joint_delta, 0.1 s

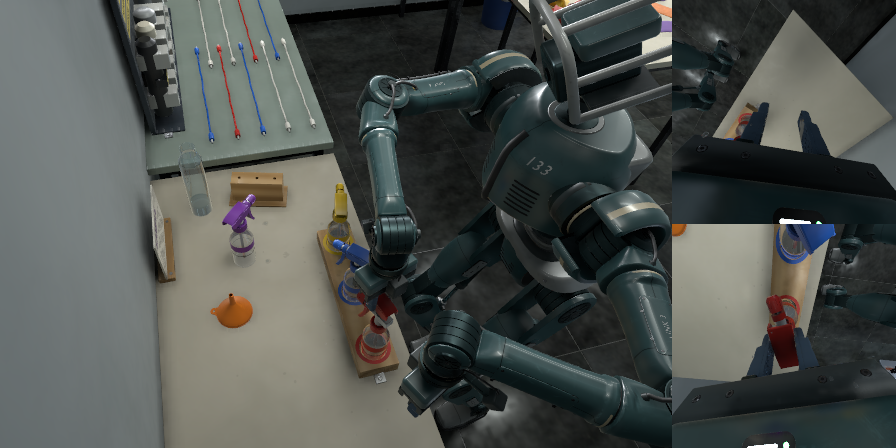R joints 102 -9 -100 72 -76 83 -29, 423 129 225, 1 -1 -100, -95 -32 0, 28. L joints 112 69 -104 107 -81 95 -28, 423 348 271, 0 1 -100, 91 42 1, 42. Torso joints 395. Base. Camera 678 588 1087, -20 -60 -78, -96 27 4

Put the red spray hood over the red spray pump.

R490482503483496498448472 B500500500
